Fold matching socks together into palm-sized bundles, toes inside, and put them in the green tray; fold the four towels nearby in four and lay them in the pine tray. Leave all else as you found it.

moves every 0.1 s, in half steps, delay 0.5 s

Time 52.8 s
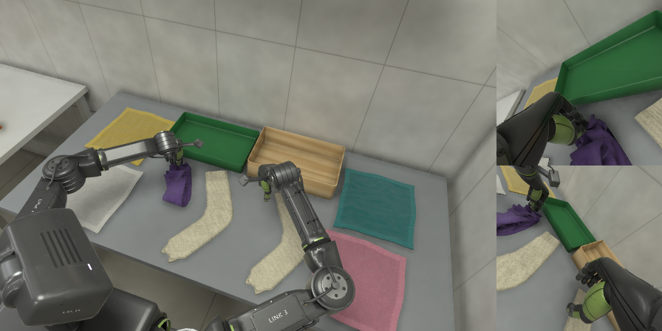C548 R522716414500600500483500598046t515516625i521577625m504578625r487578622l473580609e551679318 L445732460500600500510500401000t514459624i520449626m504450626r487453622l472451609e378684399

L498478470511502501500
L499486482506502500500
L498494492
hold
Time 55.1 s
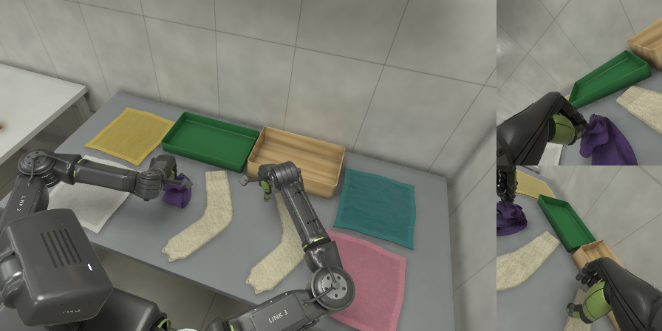C548 R522716414500600500483500598046t515516625i521577625m504578625r487578622l473580609e551680318 L444721432502593536495536407000t514458624i520449626m504450626r487453622l472451609e366678398

L496526485502504499500m501511494
L497520490
L498512494t506469484
hold
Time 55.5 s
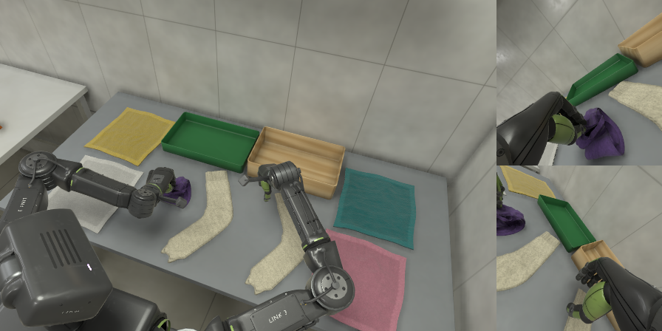C548 R522716414500600500483500598046t515516625i521577625m504578625r487578622l473580609e551680318 L444726424505591541489541410000t514458624i520449626m504450626r487453622l472451609e364681399

hold
hold
hold
hold
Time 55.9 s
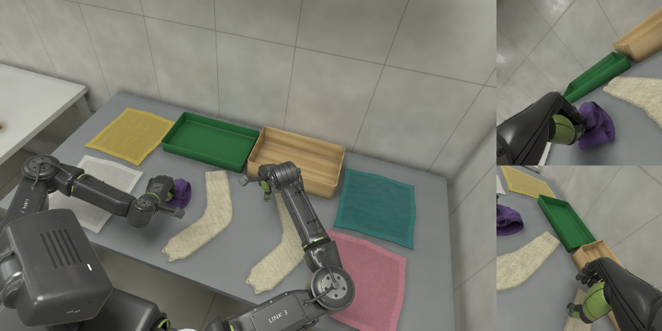C548 R522716414500600500483500598046t515516625i521577625m504578625r487578622l473580609e551680318 L443732422506591542487542410000t513458623i520449626m503450626r487453622l472451609e364684399

hold
L497506497
L496512495
L496514495
L496512495e504496501
hold
L498500499
hold
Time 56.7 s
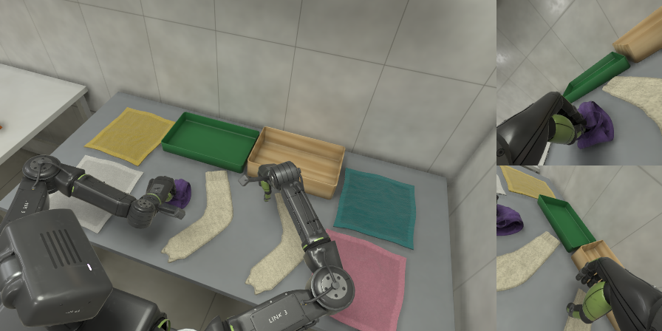C548 R522716414500600500483500598046t515516625i521577625m504578625r487578622l473580609e551680318 L444733422506591542488542410000t513457623i520449626m503450626r487453622l472451609e364685399

L498500499
hold
hold
hold
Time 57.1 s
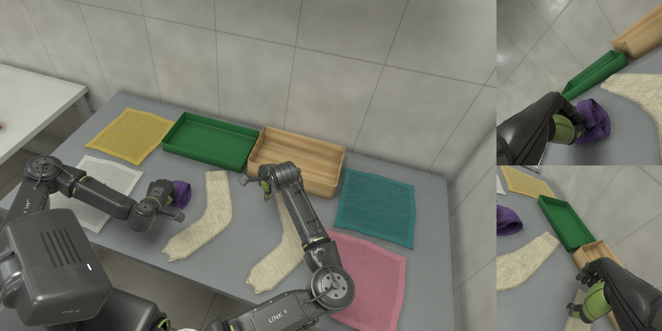C548 R522716414500600500483500598046t515516625i521577625m504578625r487578622l473580609e551679318 L443735421506591542487542410000t513457623i520449626m503450626r487453622l472451609e365685399

hold
L497496497496500501500t505474486i499517492m502508495r500498500l500498500
L497494497492500502500t503491495i500503497m501497498r499489501l499491501
L497492497492500500500t502512500i501487500m500484499r500481500l498483501
L497492497492500500500t502519501i500482501m501479501r499480500l500483500
L497492497490500501500t502522502i500483499m501483500r501486500
L497492497490500501500t500513501i500489499m501492500r501493500l501493499
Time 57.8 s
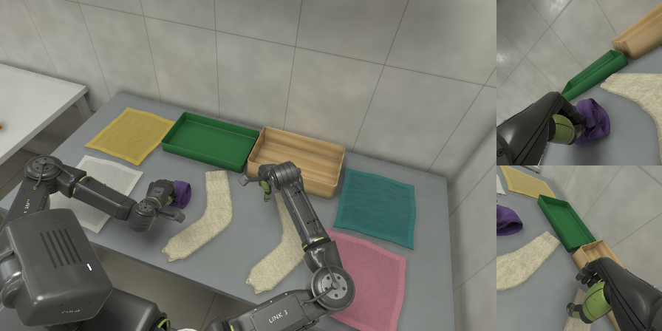C548 R522716414500600500483500598046t515516625i521577625m504578625r487578622l473580609e551679318 L443735421506591542487542410000t513457623i520449626m503450626r487453622l472451609e365685399

L497492497492500500500t500504501i500497500m500499500l501495499
L497494497492500500500m500501500
L497496497t500499500
Li500501500l500499500
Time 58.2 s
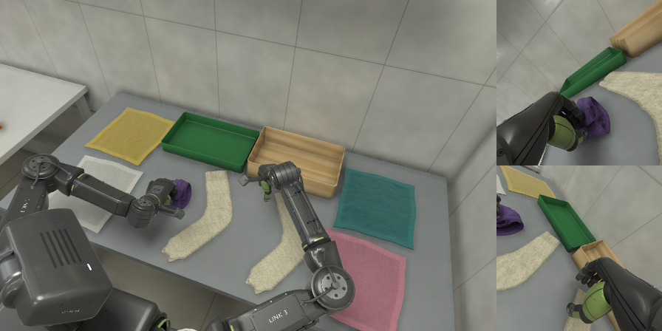C548 R522716414500600500483500598046t515516625i521577625m504578625r487578622l473580609e551679318 L443734420505593535487536408020t515469623i521436626m503433626r487434622l471434610e364683399

hold
hold
hold
hold
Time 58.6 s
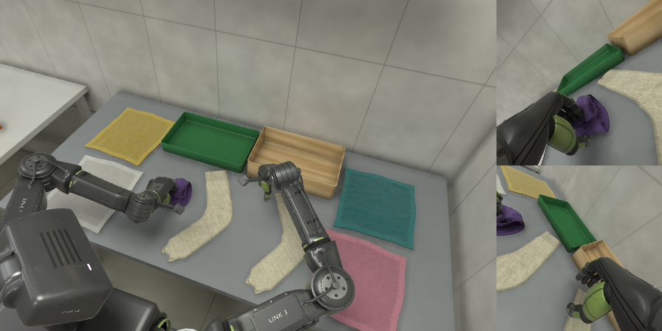C548 R522716414500600500483500598046t515516625i521577625m504578625r487578622l473580609e551679318 L443733419504596529487529405032t515477625i521430626m504430625r488430622l473428609e363682398

hold
L498484499496502501500t500503500i500497500m500497500r500497500l500497500
L497468497492506502500
L498454494490508501500
L500452492486510502500
L501458489487514504500
L506466484485518504500
L520472469485520504500
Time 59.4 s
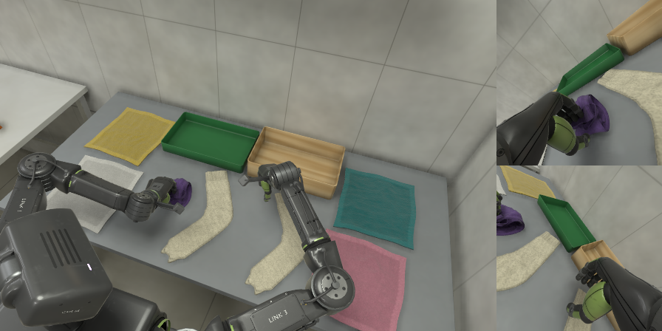C548 R522716414500600500483500598046t515516625i521577625m504578625r487578622l473580609e551679318 L443732419504596528486528405032t515477624i521430626m504430625r488429622l472427609e363681398

L537476456487524504500
L556480447487526506500
L565484442485526506500
L565490438487524504500
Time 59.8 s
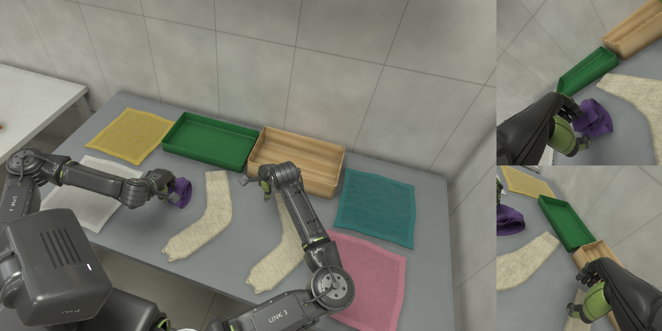C548 R522716414500600500483500598046t515516625i521577625m504578625r487578622l473580609e551679318 L443723417504598519478519404037t515479624i521428626m504427625r488427622l472425609e359675397

L565494436492524502500
L563500436496520501500
L564502438498518499500
L560506441499516498500
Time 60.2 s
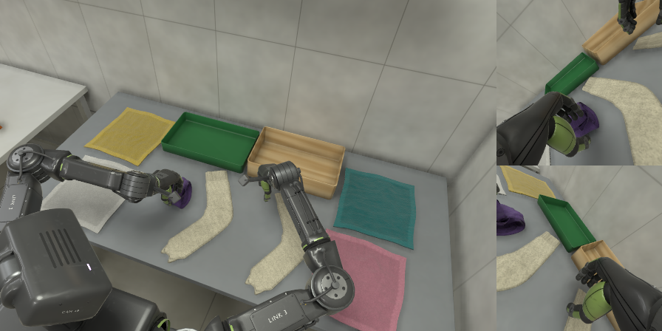C548 R522716414500600500483500598046t515516625i521577625m504578625r487578622l473580609e551679318 L451718408502600507461508408037t515479624i521427626m504427625r488427622l472425609e364672398

L557508444500514500500
L554510447500512500500
L549510453499512498500
L544512458501512498500
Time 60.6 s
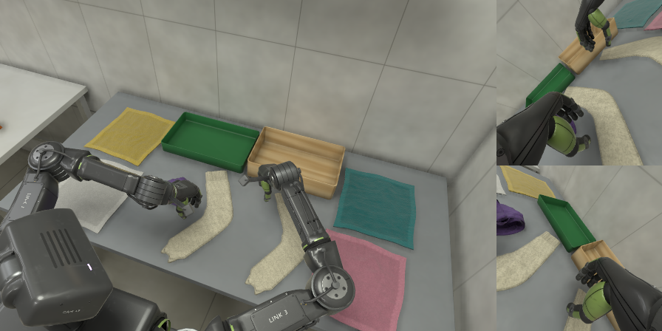C548 R522716414500600500483500598046t515516625i521577625m504578625r487578622l473580609e551679318 L465718394499600500445500416037t515479624i521427626m504427625r488427622l472425609e378670398

L541512461502510499500
L536512465500508500500
L531510470499506498500
L516504483499504498500
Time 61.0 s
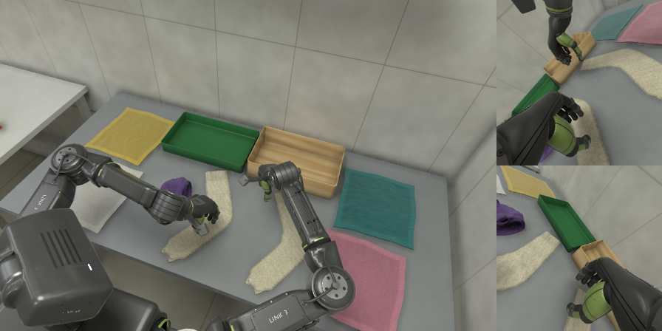C548 R522716414500600500483500598046t515516625i521577625m504578625r487578622l473580609e551679318 L479720382499600500436499423037t515479624i521427626m504427625r488427622l472425609e393670396

L502500493
hold
hold
hold
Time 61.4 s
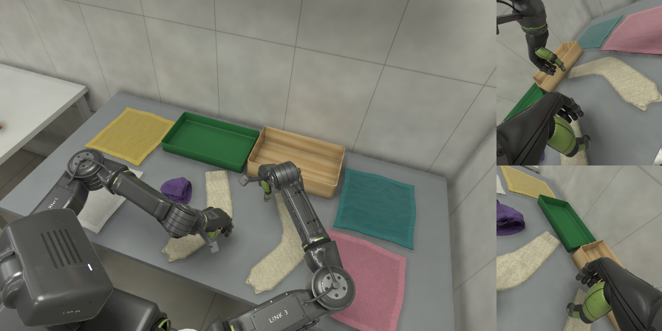C548 R522716414500600500483500598046t515516625i521577625m504578625r487578622l473580609e551679319 L488723373499600500430500428037t515479624i521427626m504427625r488427622l472425609e403672393

hold
B500497500
B500487500
B500473500
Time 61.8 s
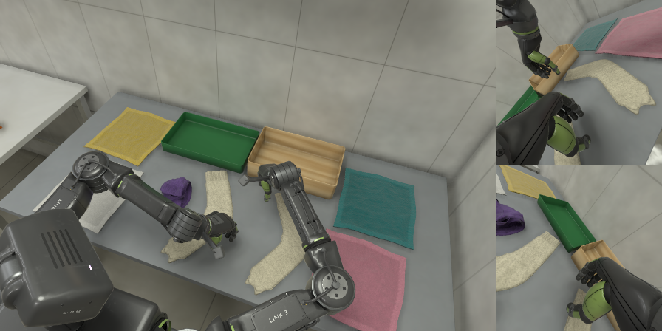C548 R522716414500600500483500599046t515516625i521577625m504578625r487578622l473580609e551679319 L491724371500600500429500429037t515479624i521427626m504427625r488427622l472425609e405672392

B499461501
B499453501
B499451500
B500453500
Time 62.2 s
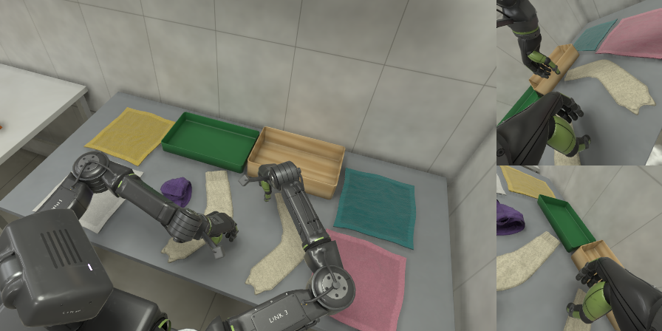C548 R522716414500600500483500598046t515516625i521577625m504578625r487578622l473580609e551679318 L491724371500600500429500429037t515479624i521427626m504427625r488427622l472425609e406672392

L494496502 B500461501
B500472501
B500486500
hold
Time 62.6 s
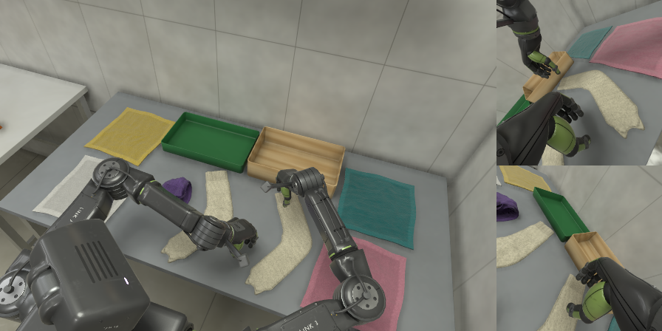C548 R539716408500600500483500598046t515516625i521577625m504578625r487578622l473580609e566679313 L508724365500600500429500429037t515479624i521427626m504427625r488427622l472425609e420673387

hold
hold
hold
hold
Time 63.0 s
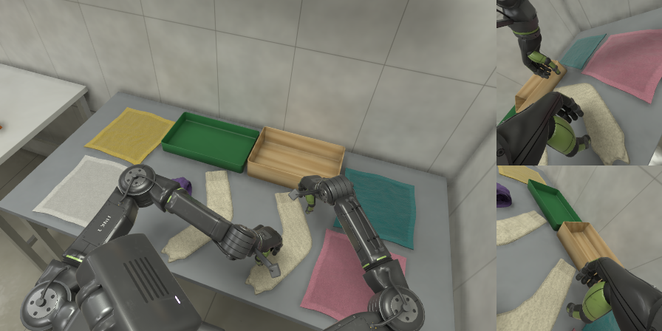C548 R554716403499600500483500598046t515516625i521577625m504578625r487578622l473580609e582679309 L523724360500600500429500429037t515479624i521427626m504427625r488427622l472425609e436672381

hold
hold
hold
R488504516t500504500i500496500m500496500r500496500l500496500 L496502493
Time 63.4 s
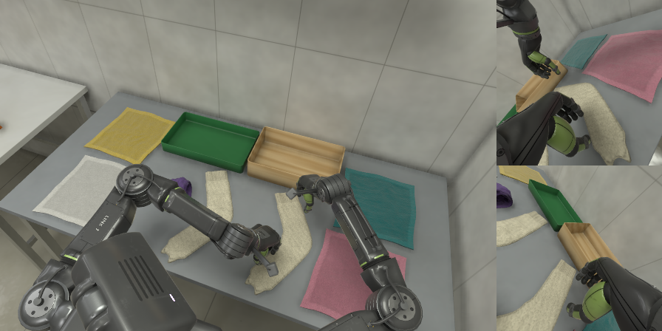C548 R553716403500600500482500598046t515516625i521577625m504578625r487578622l473580609e583679308 L522723361500600500429500429037t515479624i521427626m504427625r488427622l472425609e437672381

R480514533500502500500t500510499m500498500 L496506487
R475522543t500504500m500496500l500496500 L496512485
R473526545500502500500t500511498i500496499 L494514485
R475530543t500499500i501500500m500500501 L494518485
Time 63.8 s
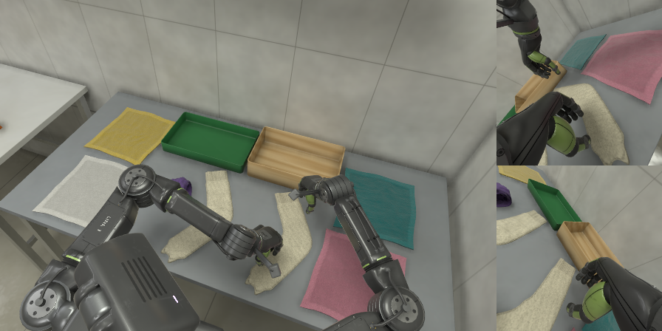C548 R554716403500600500483500598046t515516625i521577625m504578625r487578622l473580609e583679308 L523724360500600500429500429037t515479624i521427626m504427625r488427622l472425609e437672381

R476532538502504499500t500497500i500500501m500499500 L496522485
R478538533i500501501 L496526487
R483542530 L497528490500502500500e506534500
R487544520500502500500 L496528493e499546504
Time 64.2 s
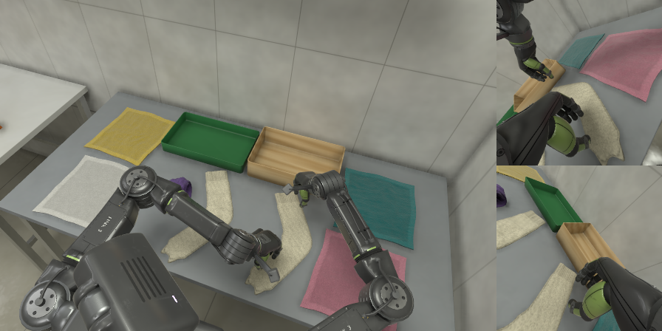C548 R550720410500600500483500599036t515523624i521574625m504574625r487574622l472576609e580680314 L522726358500600500429500429037t515479624i521427626m504427625r488427622l472425609e438673381

R491542513 L496528495e501540502
R494538508502502499500 L498526499e501534502
R497532505e497510503 L498524499501500498500e501534498
R497528503502500499500 L498520499e496532501
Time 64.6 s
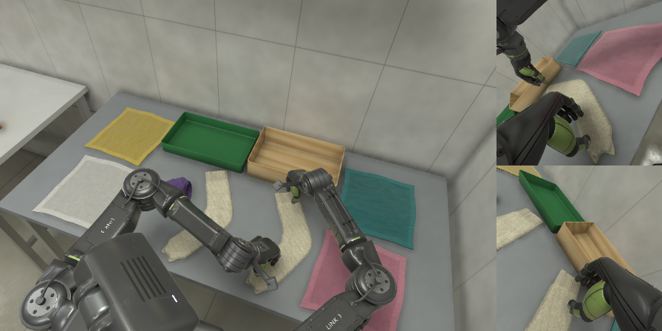C548 R545728419500600500485500599037t515521624i521573626m504573625r487574622l472576609e575684322 L522731356500600500429500429037t515479624i521427626m504427625r488427622l472425609e440676381

R496524501502500499500 L498518499e499532498
R496520499 L498516499502500499500
R498512499 L498510499
hold
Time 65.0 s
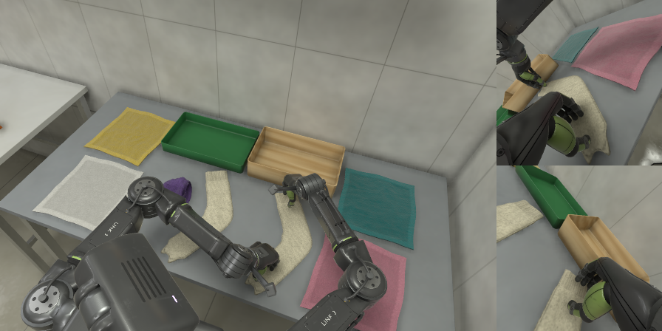C548 R544738422500600500487500599037t515521624i521573626m504573625r487574622l472576609e572688325 L522738355500600500429500430037t515479624i521427626m504427625r488427622l472425609e440684381

Li500499500
hold
hold
R499500496t500504500i500494500m500495500r500494500l500494500 L498502501t500495500i500506500m500504500r500506500l500505500
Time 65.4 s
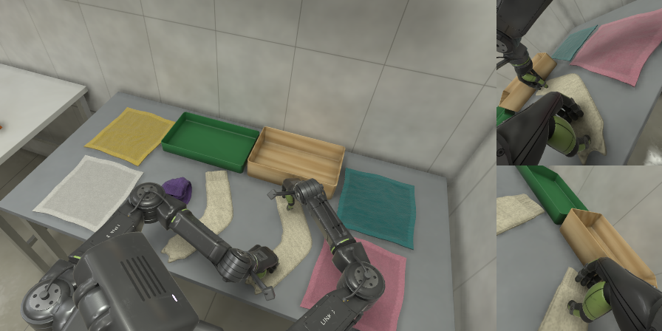C548 R544743422500600501487499599037t515521624i521573626m504573625r487574622l472576609e572690325 L522742355501600501429502430037t515479624i521428626m504427625r488427622l472425609e439690381

R498502494 L501504502t500496500
R498502494t500504500i500494500r500494500 L501504504t500496500m500504500r500506500l500505500
R500502494t500503500i500494499m500495500r500494500l500495500 L501504504t500496500i500506499m500504500r500506500l500505500
R500502494t500503500i500494499m500495500r500494500l500495500 L501504504i500506500m500504500r500506500l500505500
R500502492t500503500i500495500r500494500l500495500 L501504504t500496500m500504500r500506500l500505500
R500502492t500503500i500496500m500495500r500494500l500495500 L503504503t500496500i500504500m500504500r500506500l500505500
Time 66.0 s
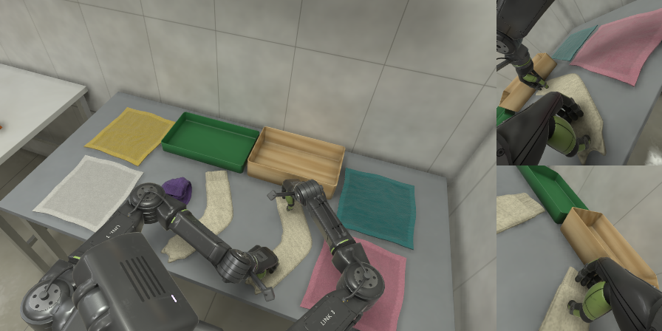C548 R544744422500600501487499599036t515521624i521572626m504572625r487573622l472574609e572691325 L522742355501600501429502430036t515479624i521428626m504428625r488428622l472426609e439691381

R500502494t500503500i500496500m500495500r500494500l500495500 Lt500496500i500506500m500504500r500506500l500505500
R500502494t500498501i500495500r500494500l500495500 L501504502t500495500i500505500m500504500r500506499l500505500
R500502492m500495500r500494500l500495500 L501504504t500495500i500505500m500504500r500506499l500505500
R500502492i500496500m500496500r500494500l500495500 L501504504t500495500i500506500m500504501r500506500l500505500
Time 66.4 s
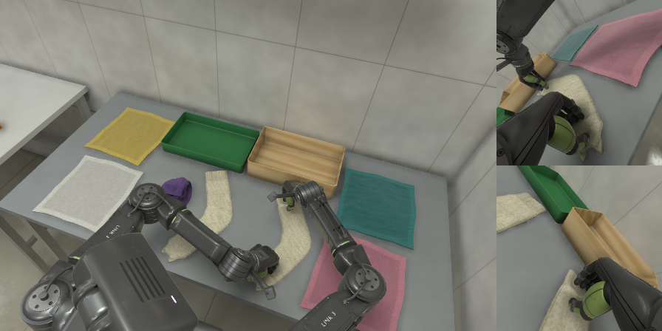C548 R544744421500600501487499599024t515526624i521564625m504565625r487565622l472567609e573691324 L523742356501600501429502430026t515475624i521435625m504433625r488436622l472433609e440691381

R500502492i500495500m500495500r500494499l500495500 L501504502t500495500i500506500m500504501l500505500
R500502492t500497500i500495500m500495500r500494499l501495500 L501504502t500495500i500506500m500504500r500505500l500505500
R500502494i500495500m500495500r500495500l501495500 L501504502t500495500i500506499m500505500r500505500l501505500
Ri500495499m500495500l500495500 Lt501494500i500506498m500505500l501505500
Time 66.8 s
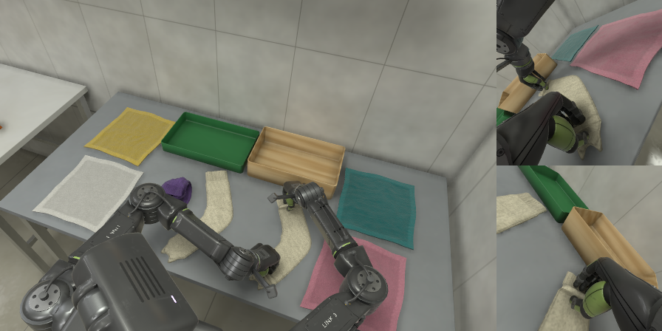C548 R544744420500600502487498599015t515530624i521559625m504560625r487557622l472561609e573691323 L523742357501600501429502430017t515471624i521441626m504439625r488443622l472439609e440690381

R499502496i500495499m500495500l500496500 Lt501494500m500505500l501505500
Ri500495499m500495500l500497500 L498504501t501498499m500505500
Rt501515497i499494498m500498498 Lm500505500l500502500
Rt503528492i499488495m500495497 Lt502484495i499505498m500503498
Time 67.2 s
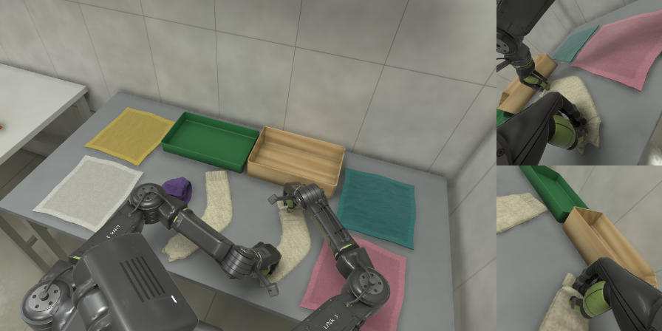C548 R544744419500600502487498599011t515528624i521554626m504554625r487550621l472555609e574691322 L524742358502600501429502430006t514466624i521447626m504444625r488449622l472445609e440690381

Rt504537486i498484492m501493495 Lt503471489i498511495m500504496
Ri498484492 Lt505462482i498517492m501506495
Rt504531486i496482491m501491496 Lt505465483
Rt504531486
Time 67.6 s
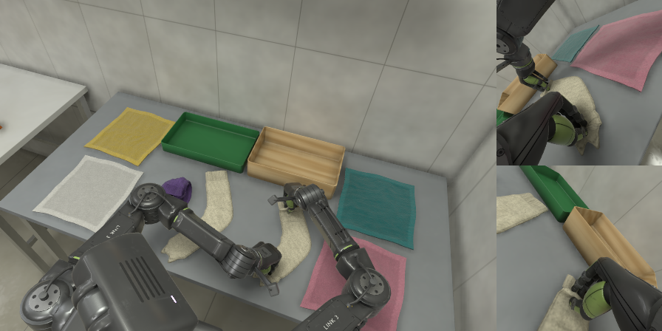C548 R544744418500600502487498599007t515526624i521549625m504548625r487547622l472550609e574691322 L524742358501600501429502430000t514465625i521451625m504450625r488453622l473451609e440690381

hold
Rt505532485i497480490m502490495
hold
hold
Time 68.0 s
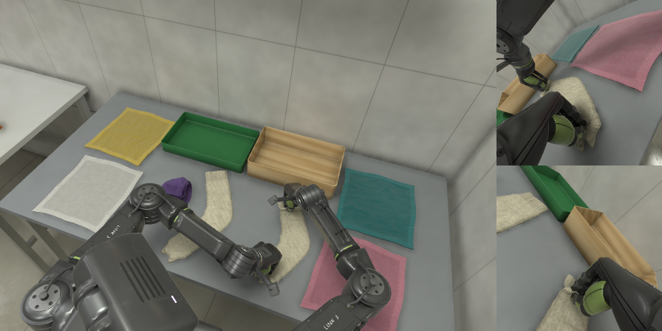C548 R544744418500600501487499599000t515535623i522548625m505548624r487547622l472549609e574691322 L525742358501600501429502430000t514460624i520449625m504450625r488453622l473451609e440690381

Rt505532485
hold
hold
hold
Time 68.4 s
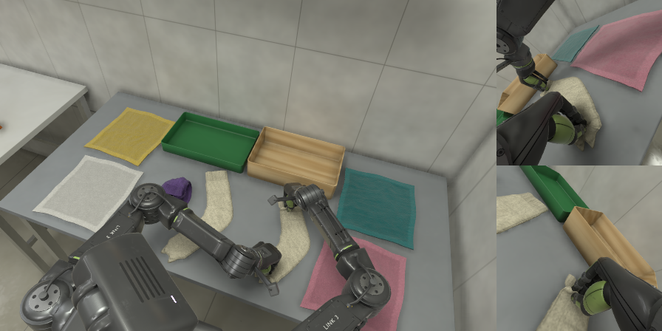C548 R544744418500600501487499599000t514535623i521549625m502547625r487547622l472549609e574691322 L524742358501600501429502430000t514458624i521449626m505449625r488453622l473451609e440690381

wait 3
R499488498 L498488499
R498472501 L496474499
R494454502500500500500 L494458500498500501500
R488446501t505532485 L490448501
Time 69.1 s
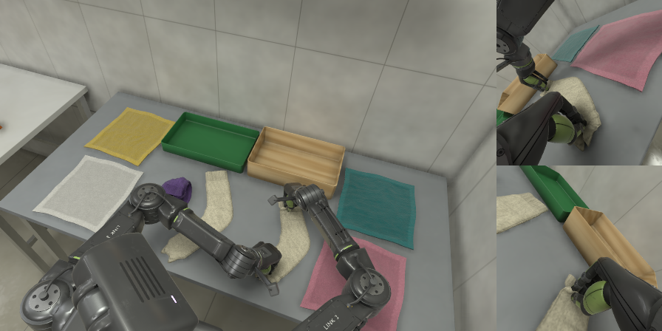C548 R544744418500600501487499599000t515536623i522549625m502547625r487547622l472549609e574691322 L525742358501600501429502430000t514454622i521450625m505451624r488453622l473451609e440690381

R482442503 L485444504
R478442504 L479442506499500502500
R471444508504500499500e491472511 L470446511i498518491r500496500l500498500e492480500
R462452511506500500500 L462452511500500500500l500496500e468480511
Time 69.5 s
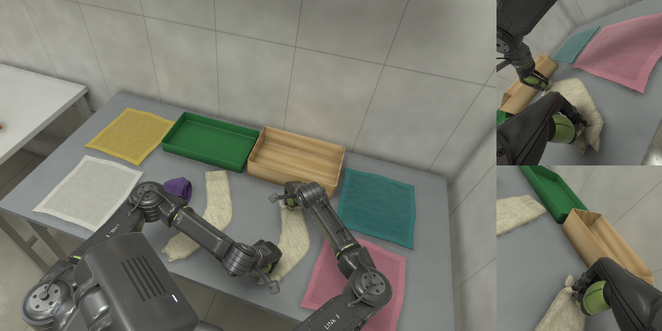C548 R544740418500600501487499599000t515536623i522549625m502547625r487547622l472549609e575690322 L524739358501600501429501430000t514453622i521449626m505450625r488453622l473451609e440689381

R456458513507500502500 L454460515t505474486e456480515
R452462516507500502500 L451464516t504478488i497516492m499507496
R448474515508500500500 L447474517t502486493i498511495m499504498
R447478517508500500500 L443478518t501495497i499506498m499502500
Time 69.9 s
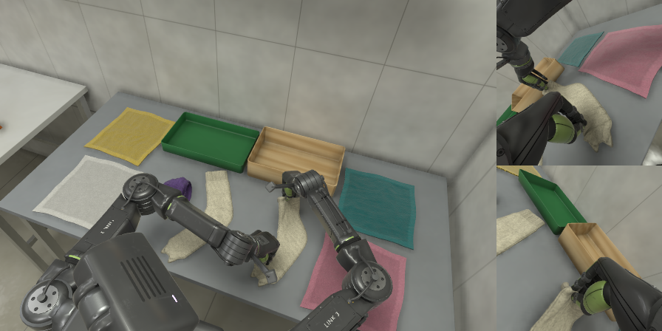C548 R541728420500600502487498599000t515536623i522549625m502547625r487547622l472549609e574685324 L521727359500600500429500430000t514453622i521449626m505450625r488453622l473451609e437682382

R444484516509498502500 L443484518t500504500i499501500m500499501
R442488516511498501500 L441488519t500505500
R442490516511498501500 L441490519t500503500i499501500
R443492518511498501500 L440492517
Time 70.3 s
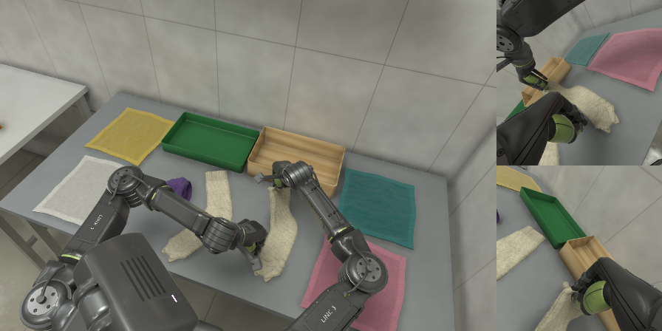C548 R531720423499600507487493599000t515536623i522549625m502547625r487547622l472549609e571680327 L511719363500600500429500430000t514452622i522450625m504450625r488449622l472447609e429678385

R443494518511500501500 L441494519
R443498518511500503500 L443498518i500501500
R443502520511498503500 L445504518
R446508524513498502500e473508520 L444510516
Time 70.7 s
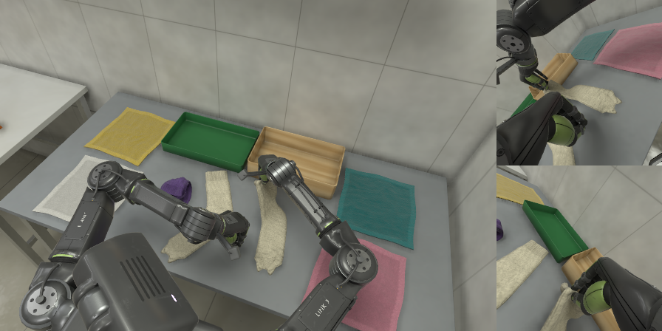C548 R519717427498599514486486598000t515536623i522549625m502547625r487547622l472549609e566679332 L499716367500600500429500430000t514457622i522449626m504450625r488449622l472447609e416677387

R449514525513498502500 L446516515
R451518524513498502500 L451520516t501499500
R453522524513498501500 L454524515499500502500m500501499
R455526525511500501500 L456526515497500503500i499501499
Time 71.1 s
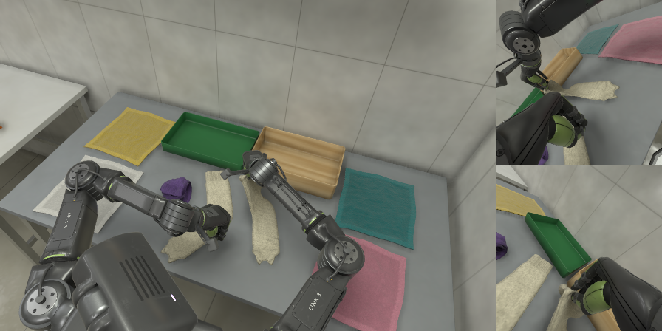C548 R507716432496598522485478596000t515536623i522549625m502547625r487547622l472549609e561681337 L486715372500600500429500430000t514458622i522450626m504449625r488449622l472447609e401677388

R455530523509500502500 L462528513497500503500
R459534522507500502500 L466528512497500503500
R462536521506500500500 L470530513495500505500i500502500
R466540518506500500500 L472534512495500505500t501499500
